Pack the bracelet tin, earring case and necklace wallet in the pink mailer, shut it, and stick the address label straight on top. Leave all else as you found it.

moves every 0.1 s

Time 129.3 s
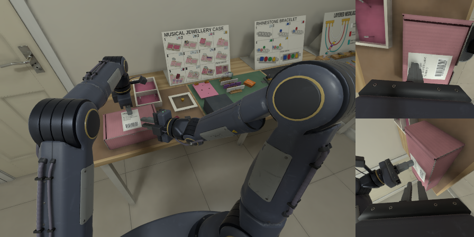C548 R467618356417532545513591460014e550538295 L444632379500600500532500405000e447559301

R542463503 L507489480
R542463503 L509501472e506480480
R538467503 L506512479
R532472503 L502515491
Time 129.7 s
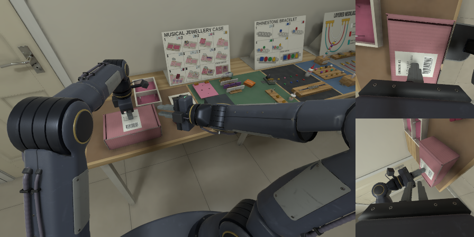C548 R484604358417532545513591460014e567537280 L447632371500600500532500405000e448553295

R519484502 L499511499
hold
hold
L500505499
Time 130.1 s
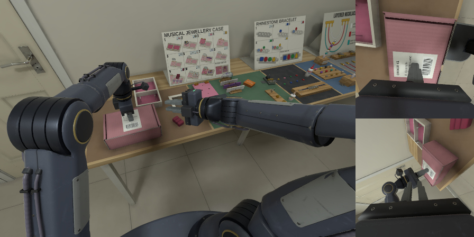C548 R489600359417532545514591460014e570538276 L447633371500600500532500405000e448553295

L501496496
L503487490
L506489480
L508499473
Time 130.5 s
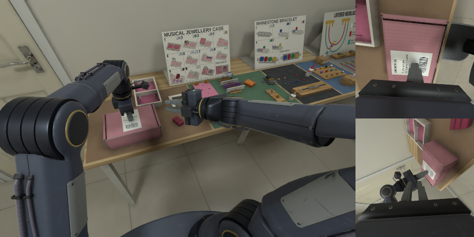C548 R489600359417532545514591460014e570538275 L449630366500600500532500405000e448550290

L506511480
L502516491
L500511498
hold
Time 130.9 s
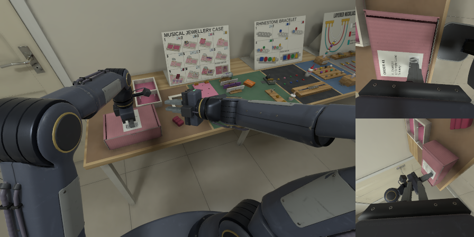C548 R489600359417532545514591460014e570538276 L450633362500600501532501405000e448547288

hold
L500505499
L500498499
L500488499
L500479499
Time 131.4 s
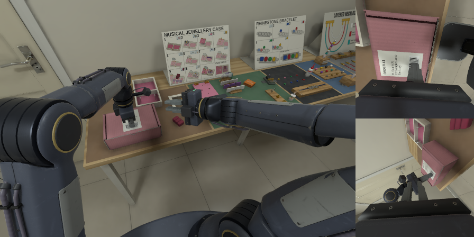C548 R489600359417532545514590460014e570538275 L450631361500600500532500405000e448547287

L500476498
L499486499
L499494499
hold
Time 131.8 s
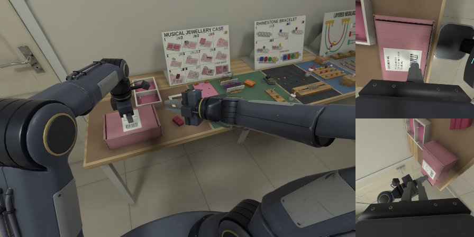C548 R489600359417532545514591460014e570538275 L450625361500600500532500405000e448546285

hold
R500499499500500500540 L496483495500500500540e501497494
R500499499500500500540 L491468490500500500540
R500499498500500500540 L480462478500500500540
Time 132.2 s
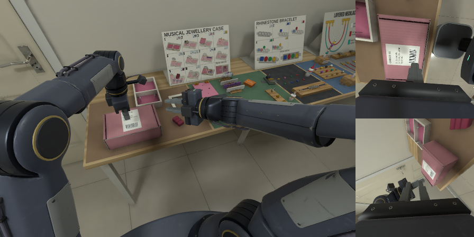C548 R489599359417532545513590460020e570538275 L449618359500600500532500405000e447544282

R499499498500500500540 L468465466500500500540
R499499499501500500540 L462467458500500500540
R499499499501500500540 L462469458500500500540
R500500499500500500540 L466473463500500500540
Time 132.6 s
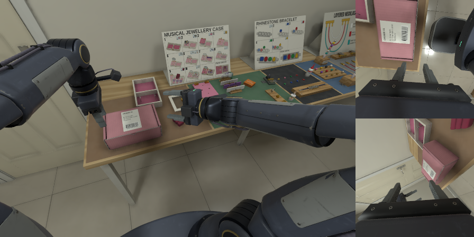C548 R489599359416532545513591460077e570538275 L435604344500600501532500405045e437537266

R500500499500500500533 L473479471499500500540
L484488482499500500540
L495496493499500500536
hold
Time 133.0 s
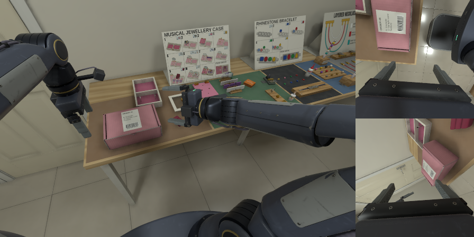C548 R489599359416532545513591460110e570538276 L427599336501600500532500405103e432536258

L500500500500500501500
hold
L500499498
hold
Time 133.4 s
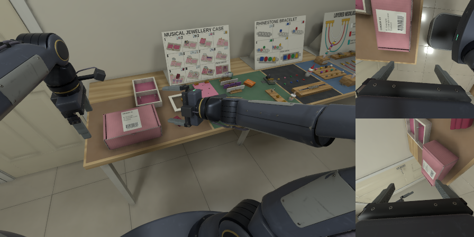C548 R489599359417532545513591460110e570538275 L427599336500600500532500405110e432536258

hold
hold
hold
hold
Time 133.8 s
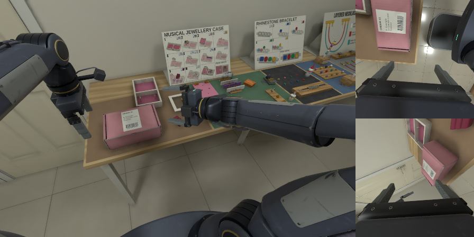C548 R489599359416532545513591460110e570538275 L427599336500600500532500405110e432536258

hold
hold
hold
hold
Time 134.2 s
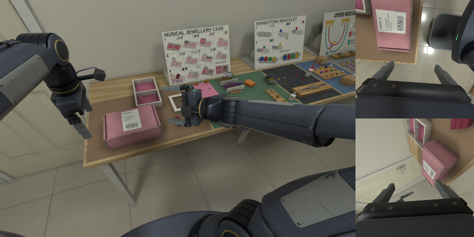C548 R489599359416532545513591460110e570538275 L427599336500600500532500405110e432536258

done
